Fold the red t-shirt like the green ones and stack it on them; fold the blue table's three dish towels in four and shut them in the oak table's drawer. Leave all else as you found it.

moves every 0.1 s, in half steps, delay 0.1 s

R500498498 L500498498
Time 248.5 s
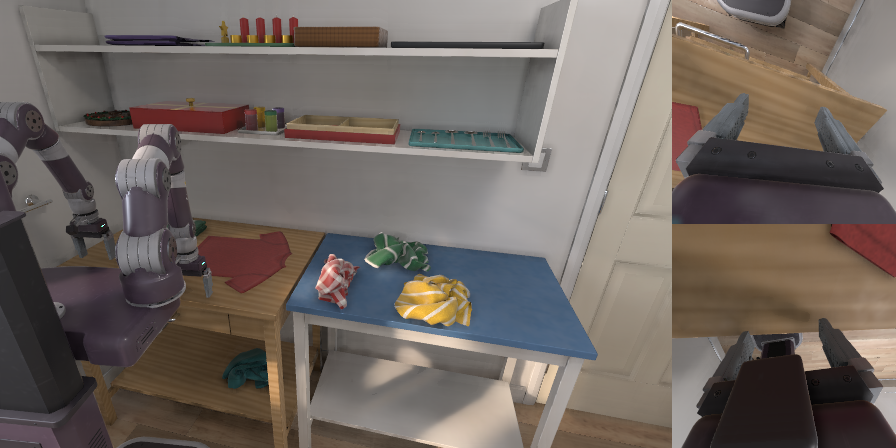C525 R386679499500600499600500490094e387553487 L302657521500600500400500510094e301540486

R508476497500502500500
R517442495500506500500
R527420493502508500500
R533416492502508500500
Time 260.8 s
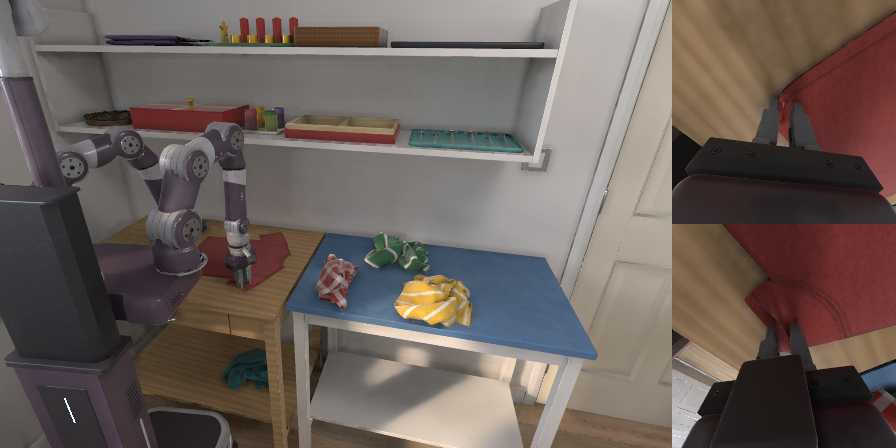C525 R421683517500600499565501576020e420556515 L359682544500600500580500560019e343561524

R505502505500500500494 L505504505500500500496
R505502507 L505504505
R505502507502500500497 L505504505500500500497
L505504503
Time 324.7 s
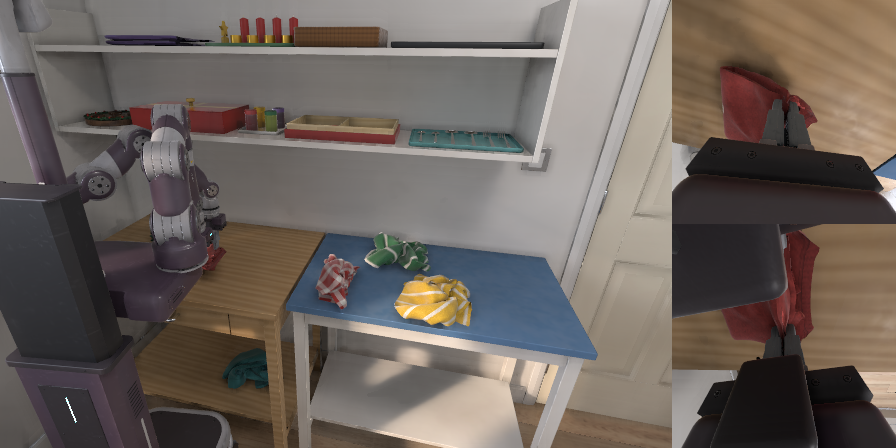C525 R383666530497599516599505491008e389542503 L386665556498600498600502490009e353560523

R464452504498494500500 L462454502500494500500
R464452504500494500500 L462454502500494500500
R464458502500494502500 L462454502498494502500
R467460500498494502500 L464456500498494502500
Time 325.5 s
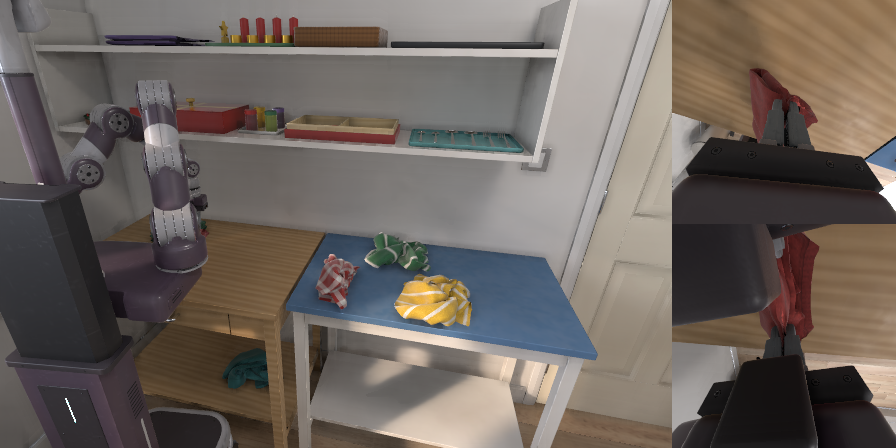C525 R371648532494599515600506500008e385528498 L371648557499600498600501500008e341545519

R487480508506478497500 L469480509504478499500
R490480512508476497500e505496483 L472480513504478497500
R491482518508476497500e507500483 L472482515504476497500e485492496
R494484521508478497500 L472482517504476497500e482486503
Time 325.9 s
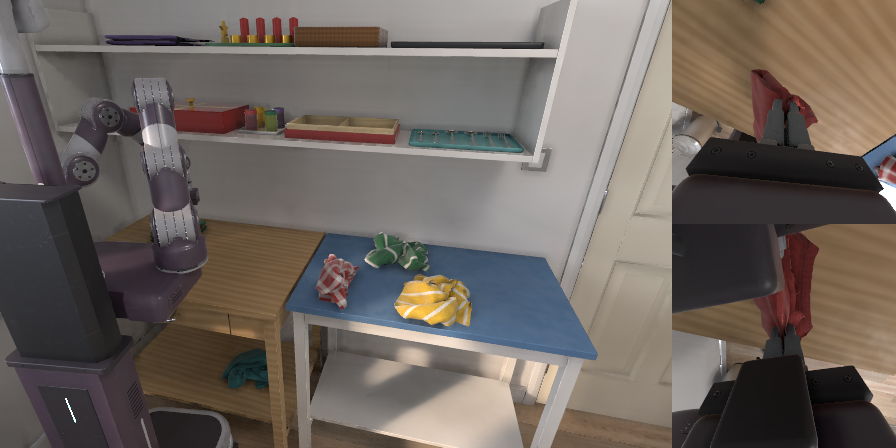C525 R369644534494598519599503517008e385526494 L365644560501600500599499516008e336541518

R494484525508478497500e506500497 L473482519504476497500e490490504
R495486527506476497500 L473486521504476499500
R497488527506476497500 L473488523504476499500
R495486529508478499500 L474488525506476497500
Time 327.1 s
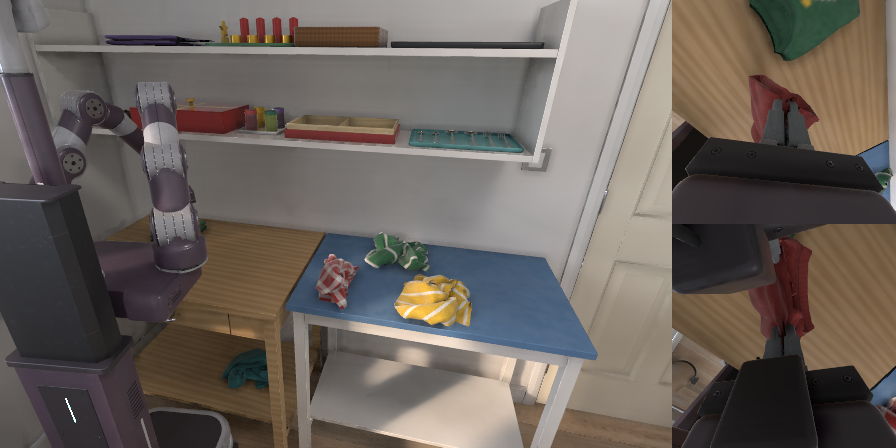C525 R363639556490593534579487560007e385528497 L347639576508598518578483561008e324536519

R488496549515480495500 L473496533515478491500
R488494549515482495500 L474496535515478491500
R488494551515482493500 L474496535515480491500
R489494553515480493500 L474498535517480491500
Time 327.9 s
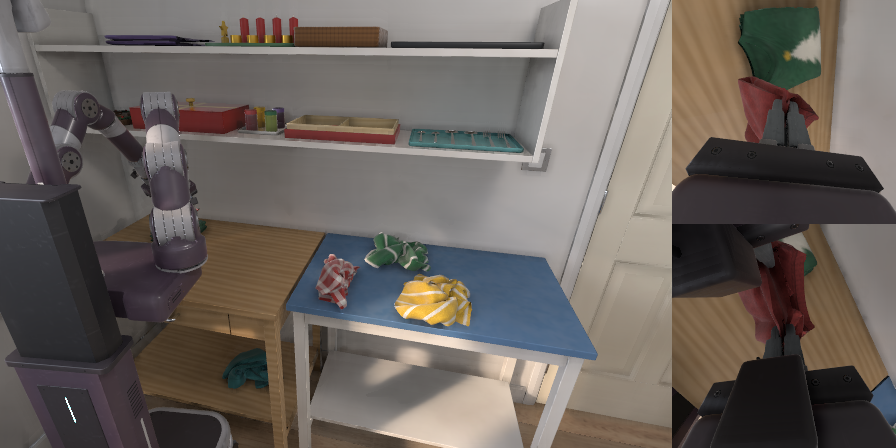C525 R358639579485586549557467575007e382535507 L336638592512590541552459575008e317536522

R489494553515482493500 L480498538514480489500
R490494550515482495500 L480498538515480491500
R491494552515486495500 L480498540515484493500
R491494552514492498500 L480500540515490495500
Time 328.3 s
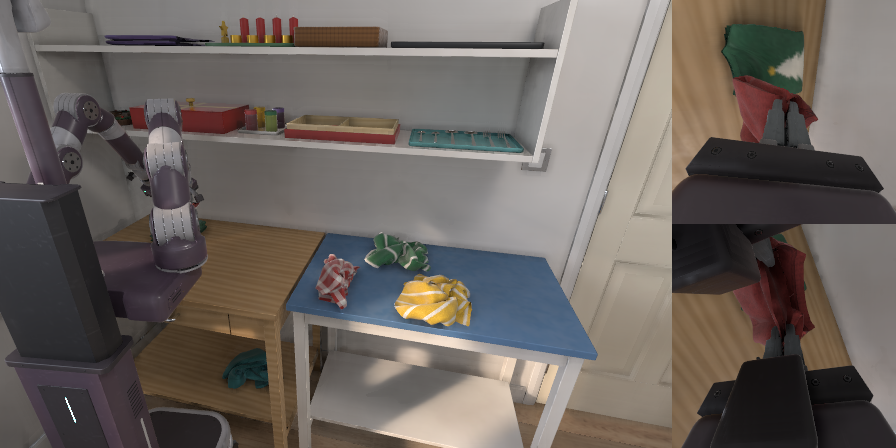C525 R355639590481581555545457578007e381540512 L332638601511585552537448577008e316538525

R490494550514494498500 L479500540514492498500
R491496552514494498500 L479498542513492496500
R491496552514496498500 L481498544513492496500
R493496552514496498500 L483498543513492496500
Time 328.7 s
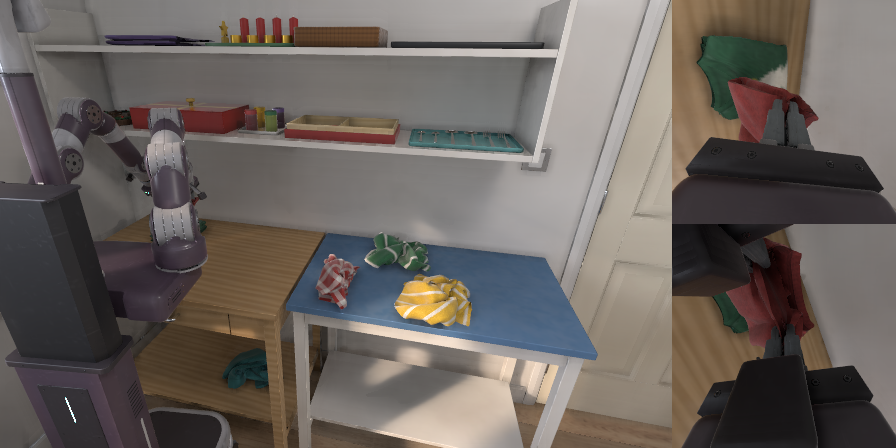C525 R352639602480576561540449576007e381547516 L328638610511579560531440573008e314542528

R493494552514494498500 L483498545515492495500
R493496552514494498500 L483500545515492495500
R491496554514496498500 L486500547513492496500
R491498554514496498500 L488500547513494496500
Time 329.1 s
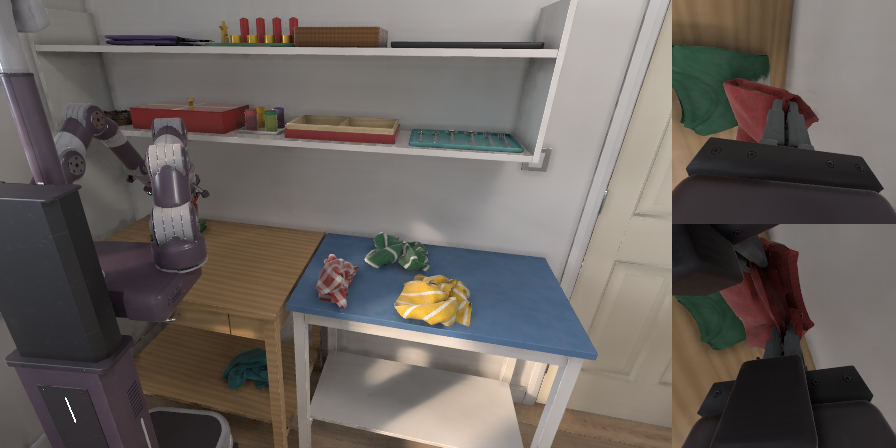C525 R350639613479571567536442573007e380554521 L325638620510572568525432569008e313546533

R493496554514496498500 L488500547513494496500
R493496554514494498500 L488500549515492495500
R493496554514494498500 L490500550515492495500
R495498552514496498500 L492500546513492496500
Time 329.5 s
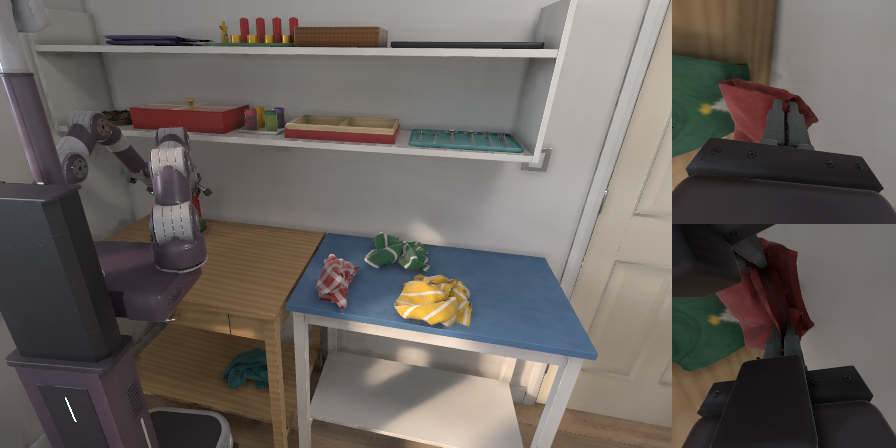C525 R348640625477565572532435569007e378562527 L323639631509565575519425563008e312552538

R498496533 L495498527
L497496507504498499500
hold
hold
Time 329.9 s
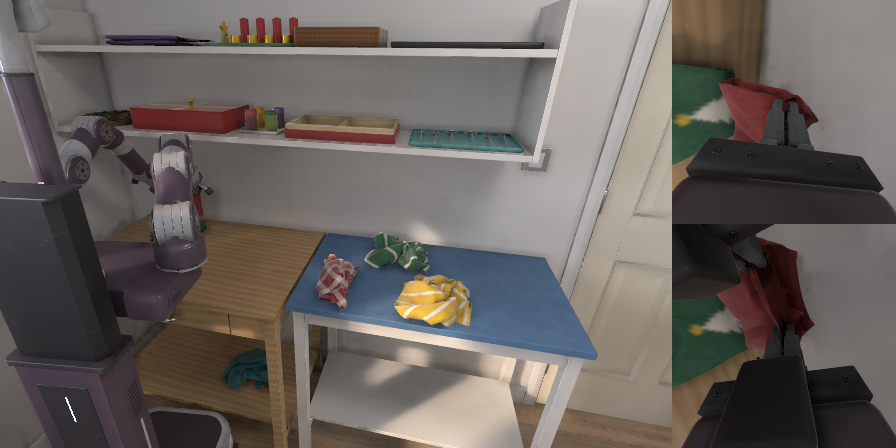C525 R347640631477562575530432566007e378567530 L322639637508562578517422560008e312556541

hold
R502500498502500500500
hold
hold
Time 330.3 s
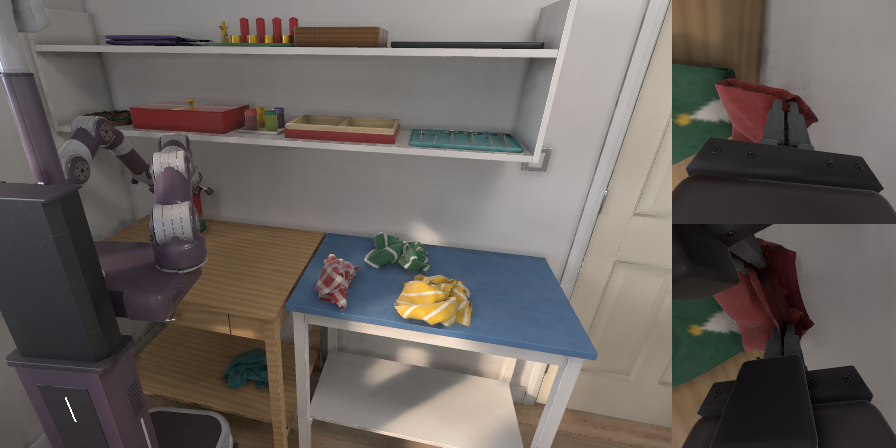C525 R347640631477562575530431566007e378568530 L322639637508562578517422560008e312557541

hold
hold
hold
hold
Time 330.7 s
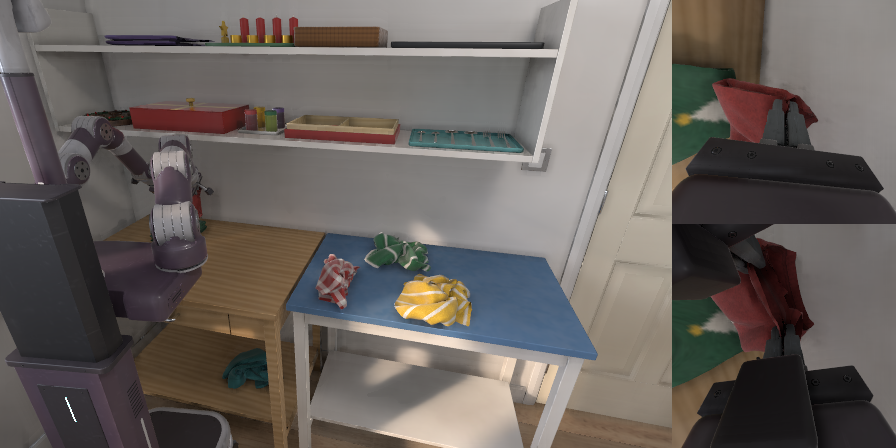C525 R347640631477562575530431566007e378568530 L322639636508562578517422560008e312556541

hold
hold
hold
hold
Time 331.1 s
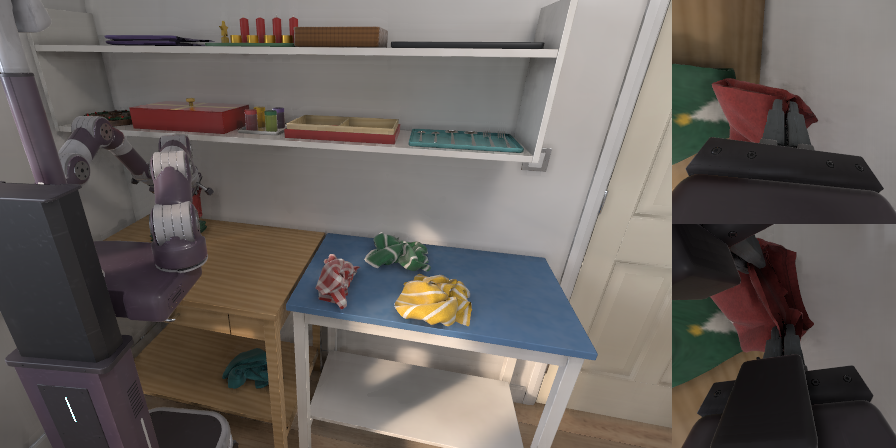C525 R347640631477562575530431566007e378568530 L322639636508562578517422560008e312556541

hold
hold
hold
hold
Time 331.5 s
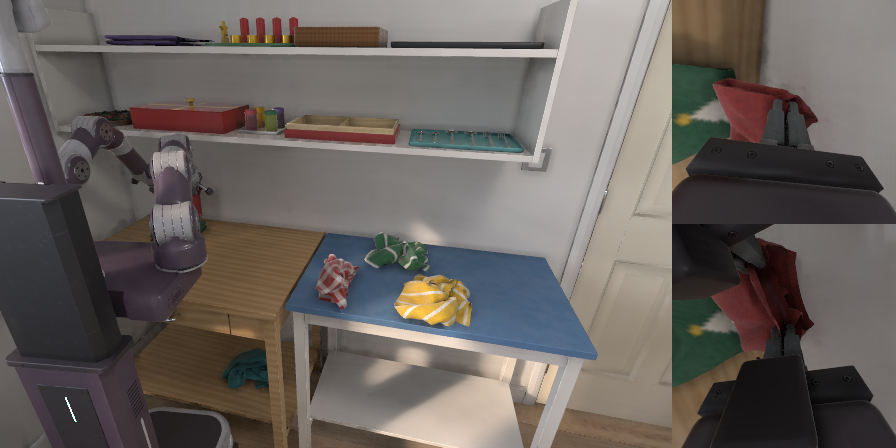C525 R347640631477562575530431566007e378568530 L322639636508562578517422560008e312556541

hold
hold
hold
hold
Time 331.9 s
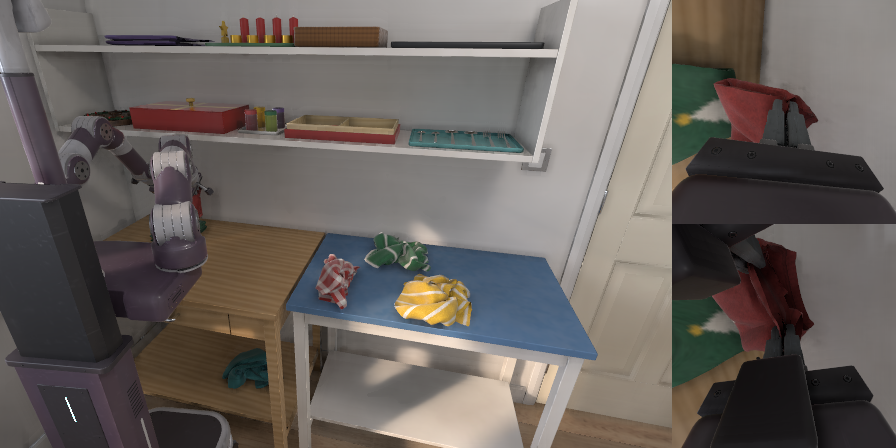C525 R347640631477562575530431566007e378568530 L322639636508562578517422560008e312556541

hold
hold
hold
hold
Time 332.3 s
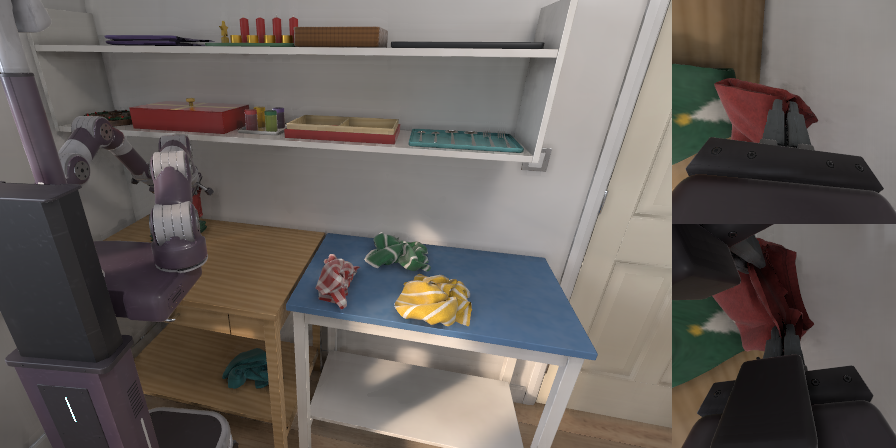C525 R347640631477562575530431566007e378568530 L322639636508562578517422560008e312556541

hold
hold
hold
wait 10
R504500510509500503500 L502500510508500499500
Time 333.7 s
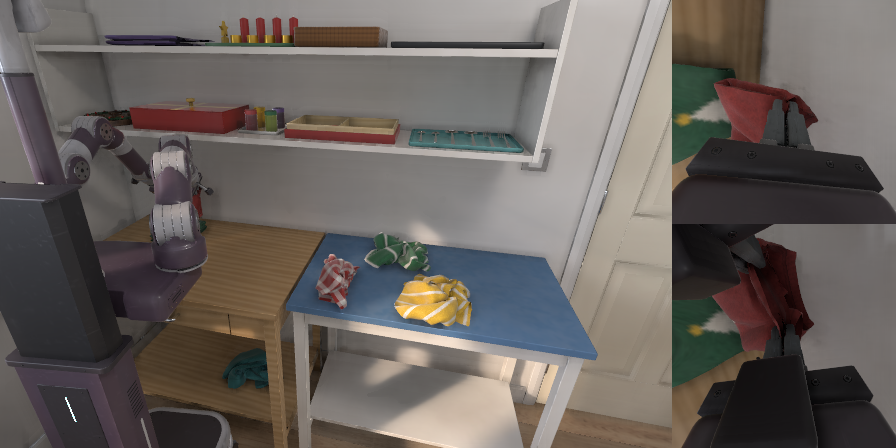C525 R347640631477562575530431566007e378568530 L322639636508562578517422560008e312556541

R508506521515500504500 L504502522516500497500
R508512523519500503500 L506506521520500497500
R507512517519500505500 L505508517520500499500
R505514507519502505500 L502510510520500499500
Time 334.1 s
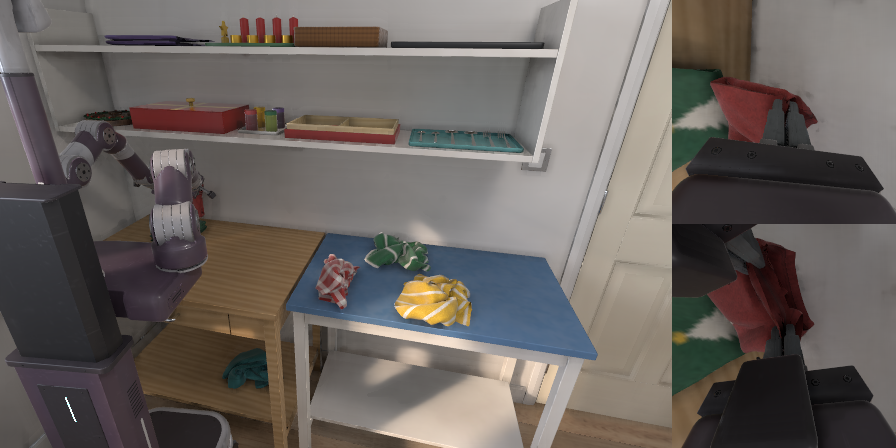C525 R347642636476553581532426559007e379579529 L322640641509553584515416552008e312560543

R504514501519502503500 L501510504520500497500
R502514498513500502500 L500512500514500498500
R501516496 L500512498
R501514496502500502500 L499514496
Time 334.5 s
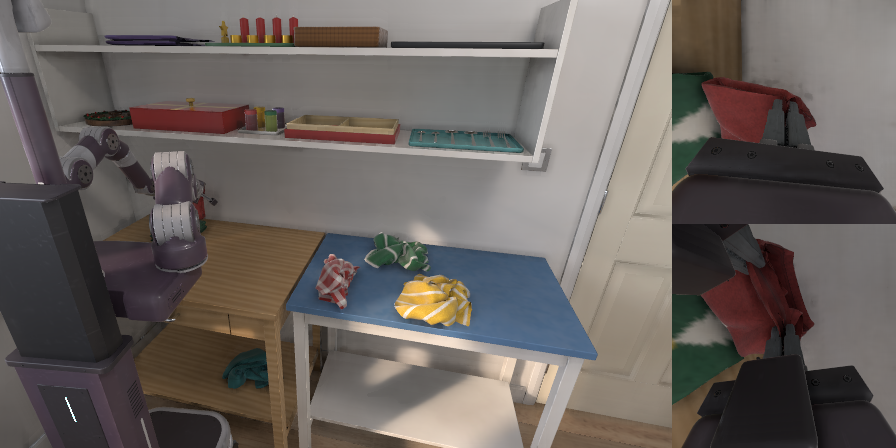C525 R348646637475545586534421551007e381595524 L323643642510544590515410542008e312565545

R501518494 L499518492
R500522490 L498522490
R500524488e496504501 L498524488
R498520486500500500500e497488505 L498520488498500500500
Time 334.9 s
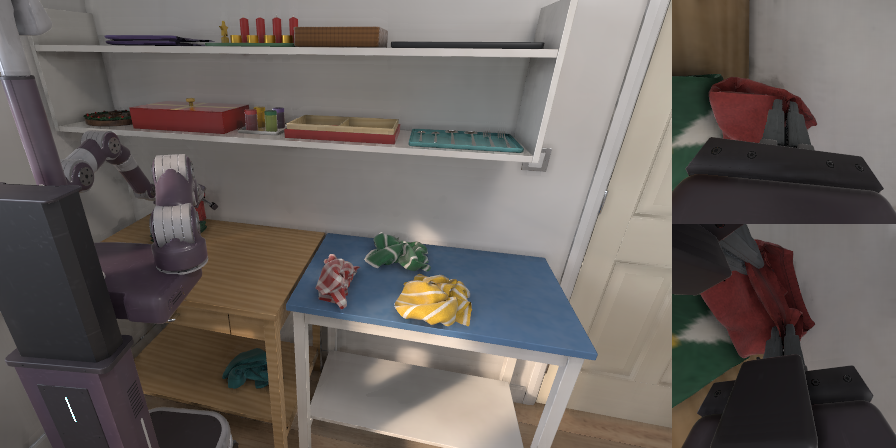C525 R348651635474545585534422552007e381599523 L322648641510544589515410542008e312568546

R502518486498502500500e495484507 L496514487496500501500e499502506
R501526480496500499500e496492503 L497522480494498501500e498506500
R497512480496498499500e498488500 L497512480496498501500e504504499
R498510478496500501500e498486498 L496510478496500501500e498502500
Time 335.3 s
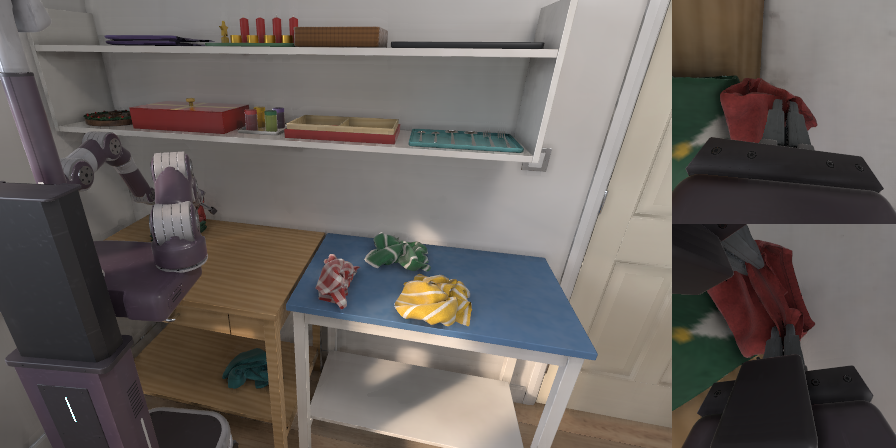C525 R347654633474546585534422553007e380596524 L322652638509546588515412545008e312569547

R498508474496500501500e497484496 L496510476496500501500e498500500
R496506474496500499500e497484494 L496506476496500501500e498500500
R499504480496500499500e497490494 L497502480
R500500488e500496498 L498502488
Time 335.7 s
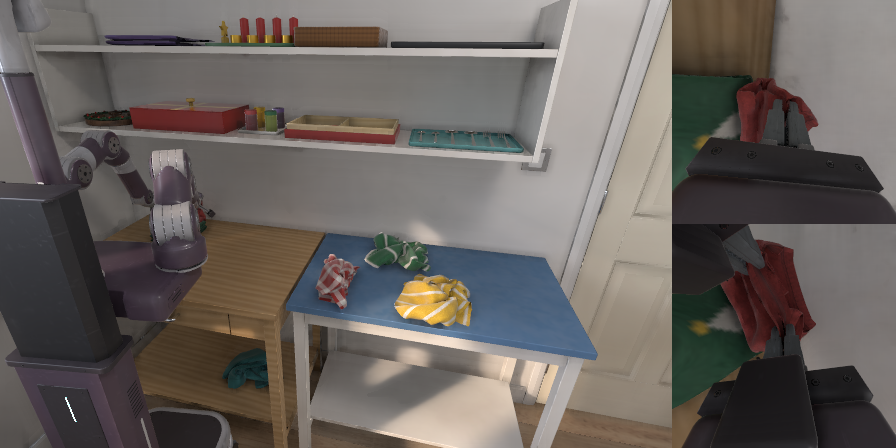C525 R346656628474549583534424555007e380593522 L321654634509549587515413547008e312568546

Re500500500
hold
hold
hold
hold
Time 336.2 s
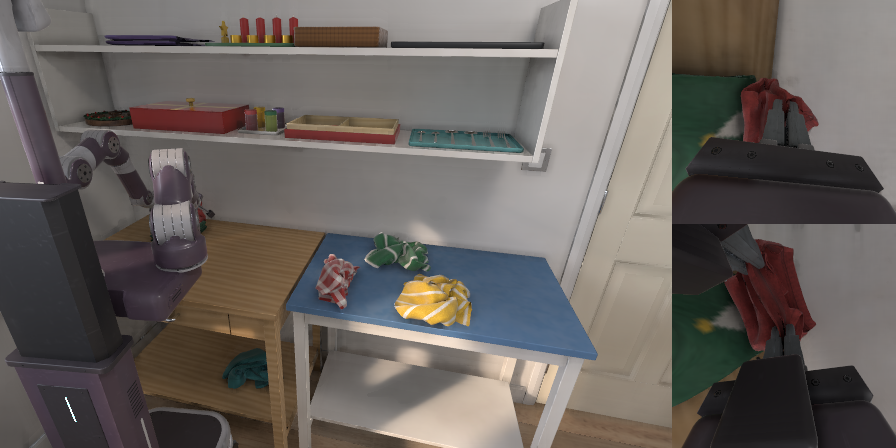C525 R346657627474550583533425556007e380592522 L321655632509549587515413548008e312568546

R498502486498500500500 L498502488496498501500
R496508476494498501500 L496508476494498501500
R495508472494498499500 L495510472494500503500
R495510472492500499500 L494512475492500503500
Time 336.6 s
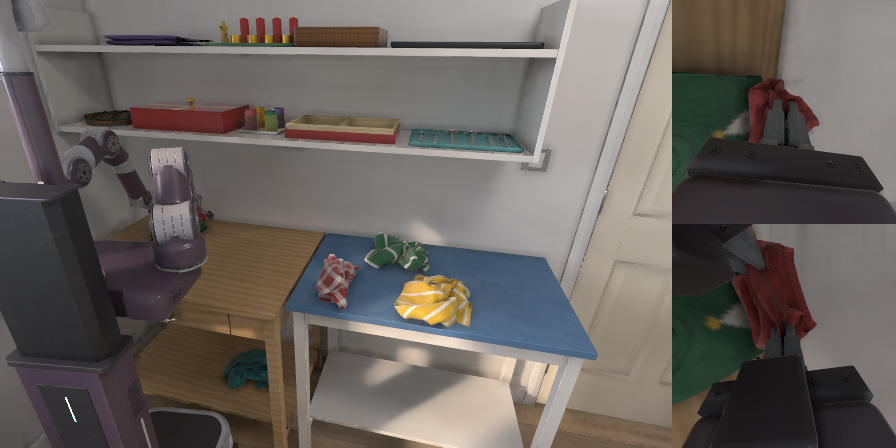C525 R346658624473552581533426559007e380591521 L320656629508552585515415550008e312567546

R496510474492500499500 L494512475492500501500
R496510474494498499500 L494512475494500501500
R496512474494498499500 L496514474494498501500
R496512474492500499500 L496514474492498501500
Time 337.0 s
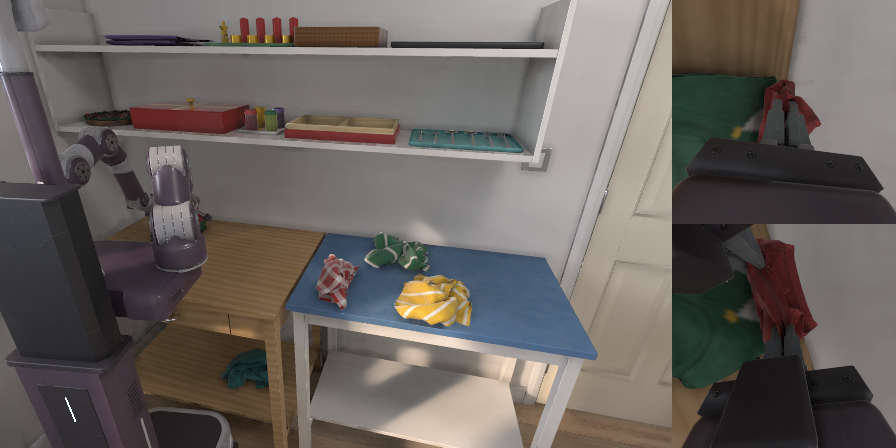C525 R344661619473557578532429563007e379589519 L319659624508556582517418554008e311566545

R496510474492500499500e496488499 L496514476492500501500e500500498
R496512474492498499500e494486501 L494514477492500501500e498502498
R494510477492498499500e494490499 L494514477492500501500
R496512476492500499500e494488501 L496514476492498501500e498500500
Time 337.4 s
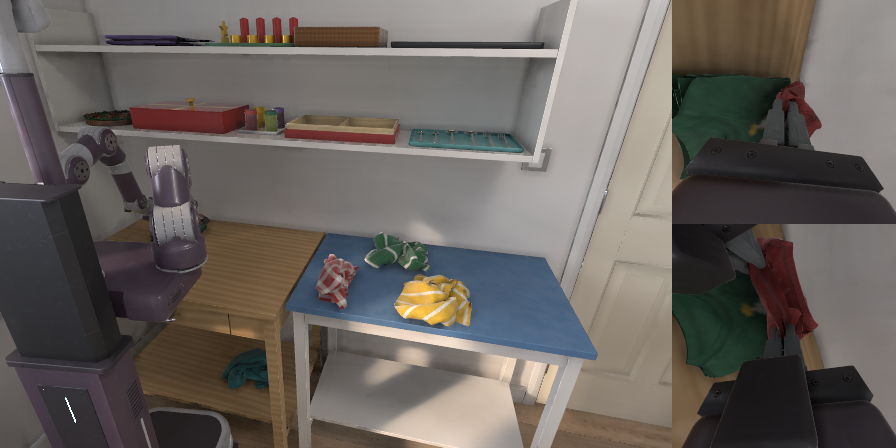C525 R343664614473561574531433567007e379587518 L318663619507561579517421559008e311565545

R496512476492500499500e494488503 L496514478492498501500
R496514476492500499500e494490503 L496514478490500502500e500502500
R496512476492498499500e494490503 L496516476490500502500e497500496
R496512478491498497500e494492503 L496516478492500501500e498504498
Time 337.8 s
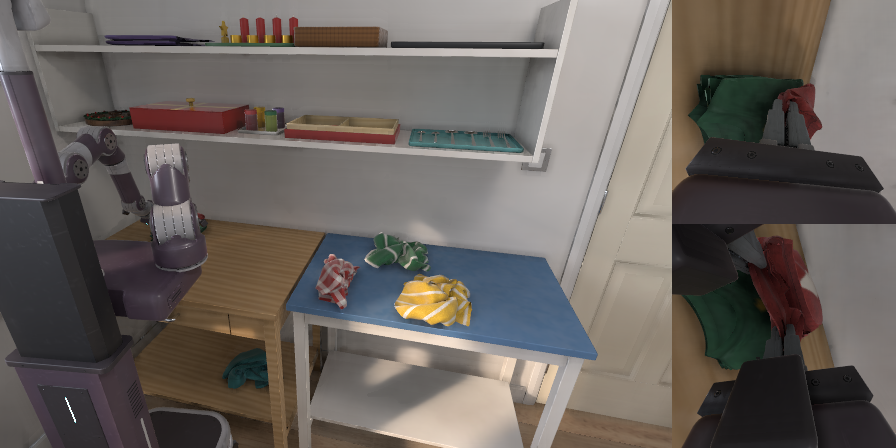C525 R342667609473566570531437571007e378585518 L317666615507566575517425564008e311565545

R498504486e496496503 L498506488e498502500
Re498498502 L499502494e500502502
Le500500502
hold
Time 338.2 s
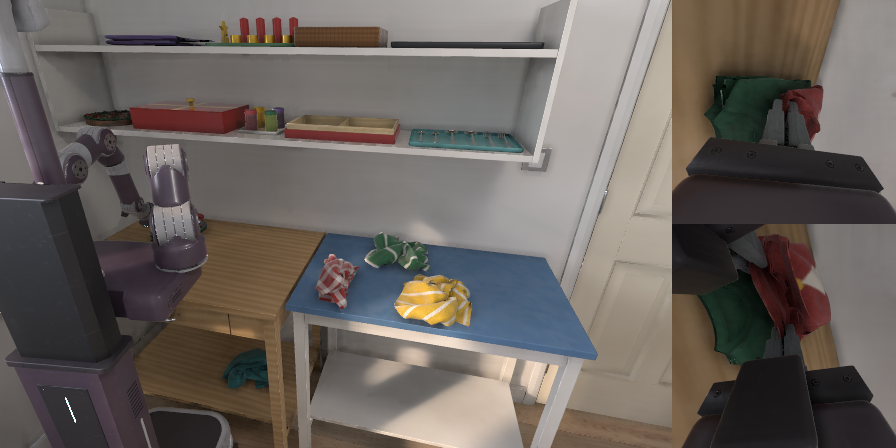C525 R342668608473568568530439573007e377583519 L316668613507567574517427566008e310565545

hold
R498502490 L499502492
R497506484500500502504 L498506486498498502509
R498504486 L498504488
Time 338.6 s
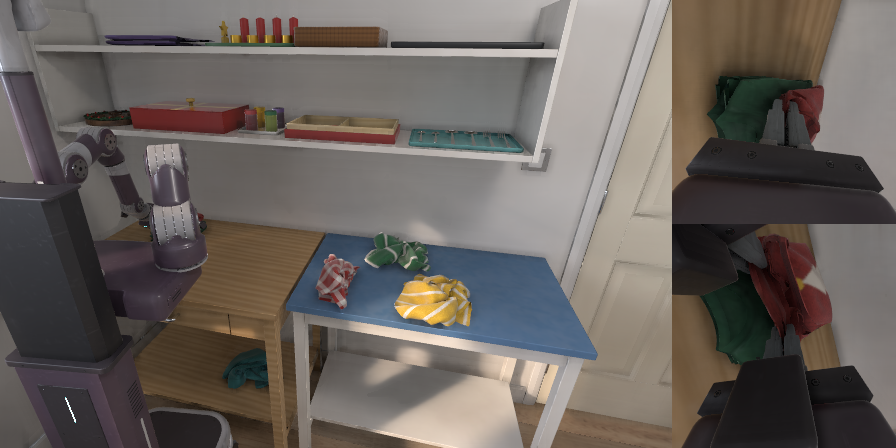C525 R342669607473568568530439573007e377583518 L316668612507567574517427566008e310565545

R499500492500500500503 L499500494498500500514
R499498496 L500500498498502500505
L499504496
L500502498500500500500
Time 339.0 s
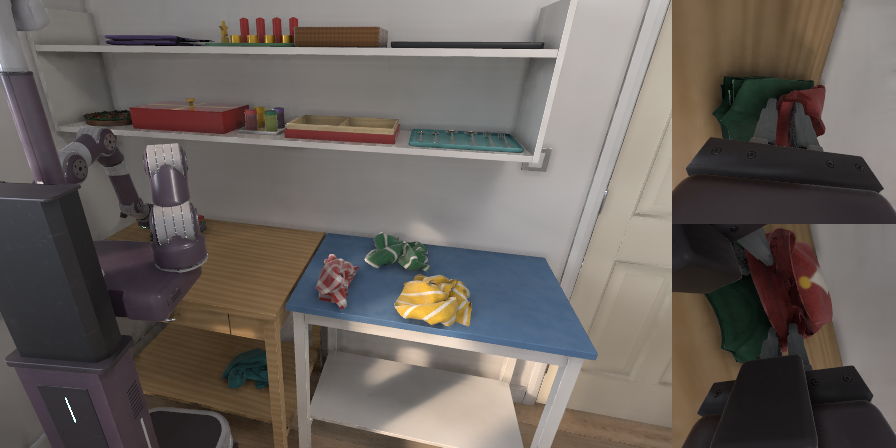C525 R342669605473568568530439573014e377583518 L316669611506568573518427566015e310565545

L502496498500500500497
L502496498
hold
hold
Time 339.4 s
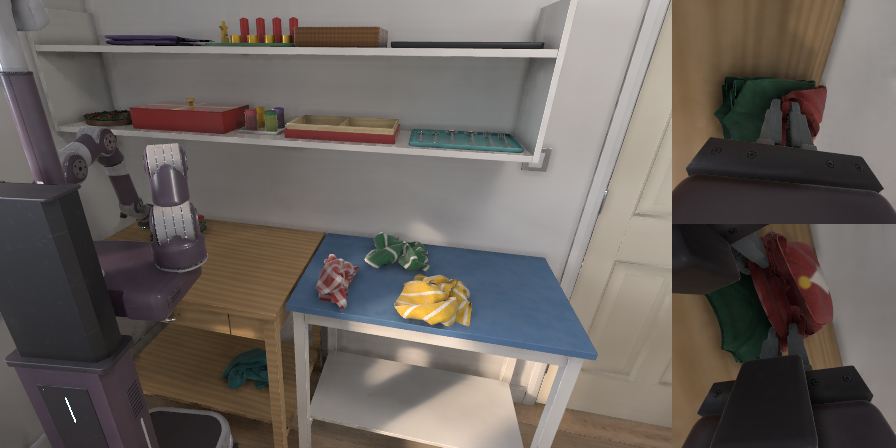C525 R342669605473568568530439573014e377583518 L316669611507568573518428567013e310565545

hold
hold
L500498498500500500503
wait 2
L502498498502500500497
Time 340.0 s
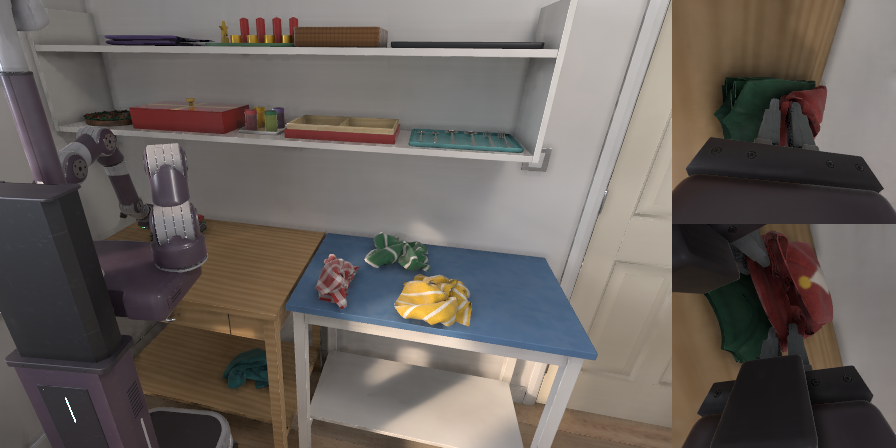C525 R342669605473568568530439573014e377583518 L316669611507568573518428567016e310565545

hold
hold
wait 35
R499498494498500502500 L499498494
R498498488 L498498488
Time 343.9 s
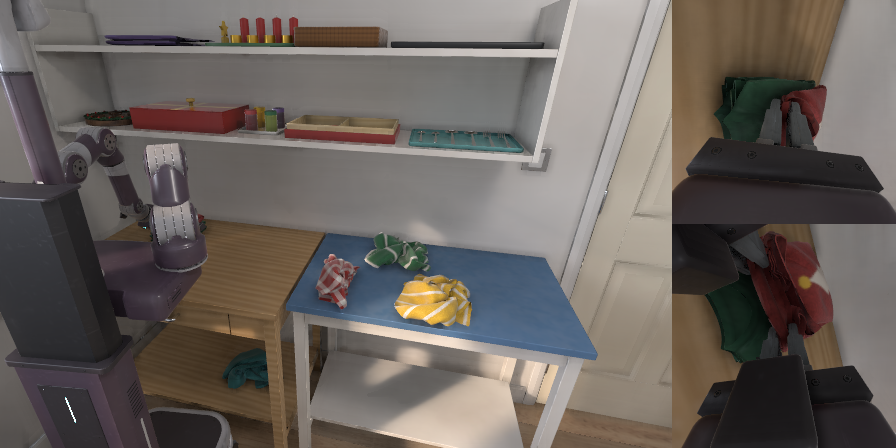C525 R342669605473568568530439573014e377583518 L316669611507568573518427566013e310565545

R497500480 L499500482
R494498475500498502500 L498500476500498502500
R493498471 L495500470
R492500467498498502500 L494500466
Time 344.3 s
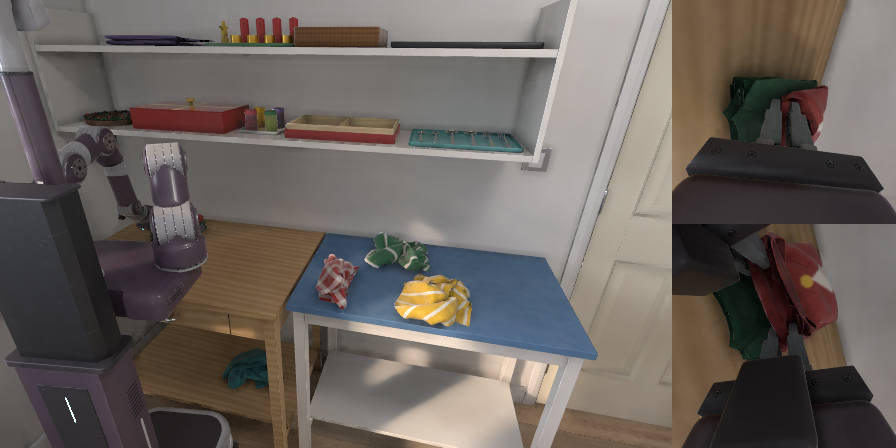C525 R341670602472568568531440574014e377582516 L315669608506568573518427566013e310565544

R492500465 L494500463
R492500463498498502500 L493502461
R491502461499498504500 L494502463
R492500463 L494502463
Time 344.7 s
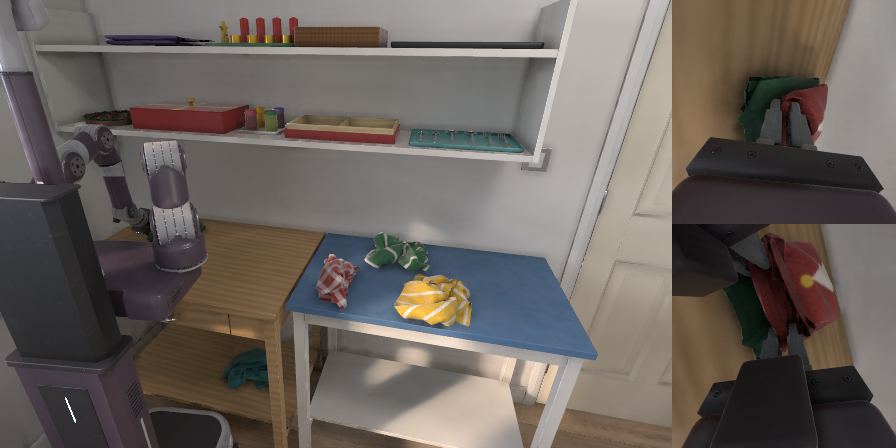C525 R339670595470568567531441575014e376580512 L314669600506568574518427566013e310563543

R492500465 L492502467498500502500
R495498468496500501500 L491502469496500503500
R499490470489500498500 L489494473488500502500
R501480471481498493500 L488482476478500504500
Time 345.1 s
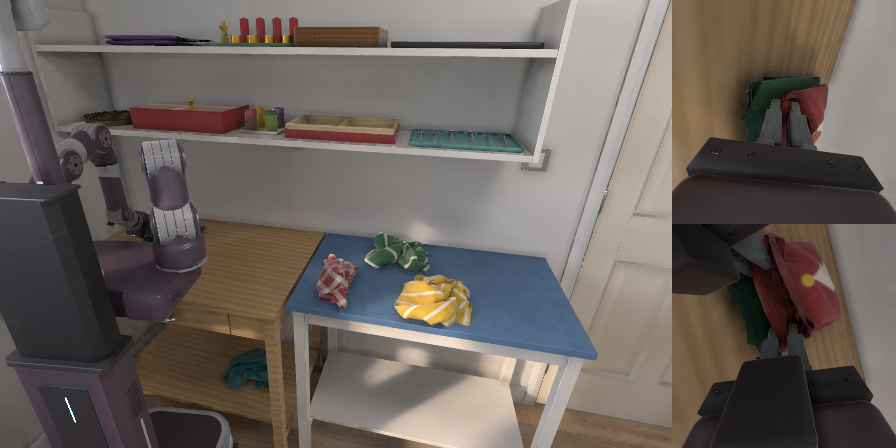C525 R338670587469569566531442575014e376577509 L312669593505568573518428566013e309562542

R505466473476498490500 L486464478474500504500
R508454474476500490500 L484452478474498504503
R508452476480500489500 L483452483476498504500
R507458481482500491500 L485456486480500503497
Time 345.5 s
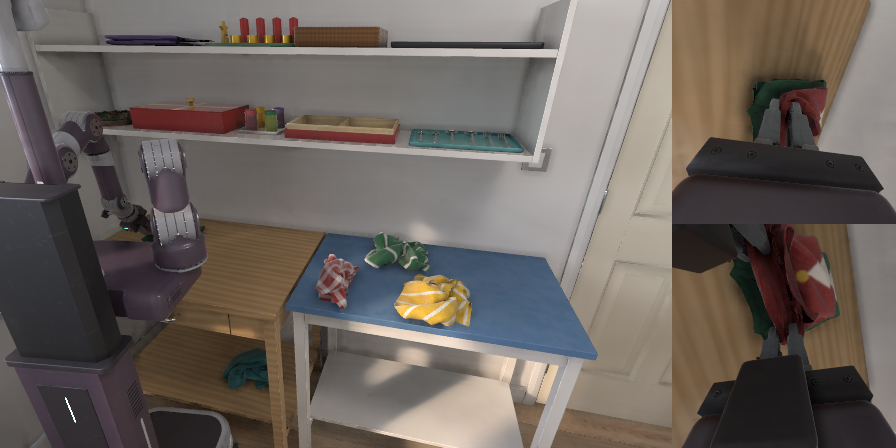C525 R339665583472578556528451583014e377569506 L309665589503578562519438576015e307551536

R507462485485500493500 L486460490482500503500
R506472489489500496500 L491472493488500502500
R505488493 L497486496
hold
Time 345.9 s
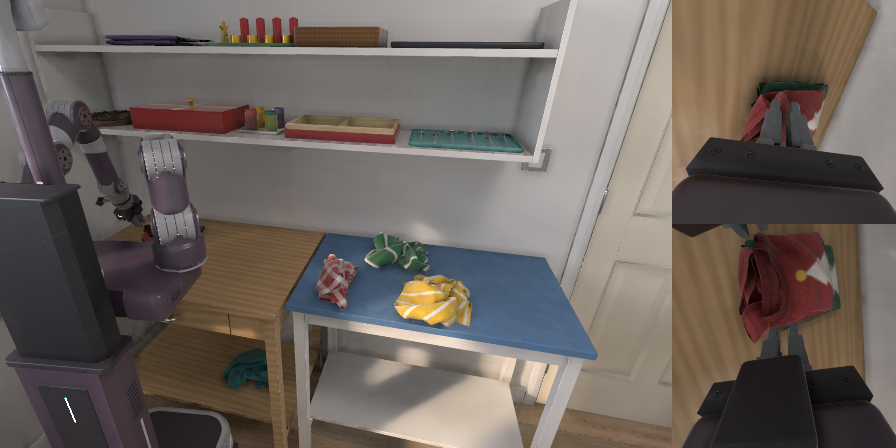C525 R340656579477586546525460588014e378562504 L306656586502586551520450584013e305543530

hold
hold
L500498498500500502503
hold
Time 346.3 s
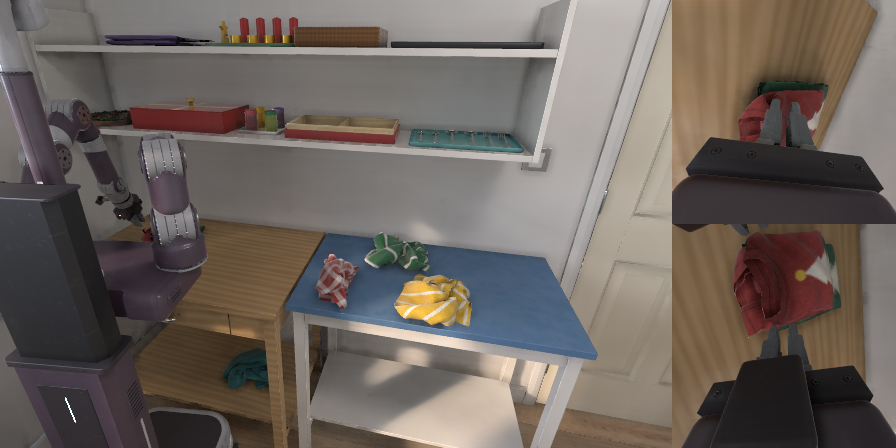C525 R340656579477586545525461588014e378562504 L306655586501587550520451585013e305542529

L502498498
hold
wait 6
R501496496 L504498497
R503496495
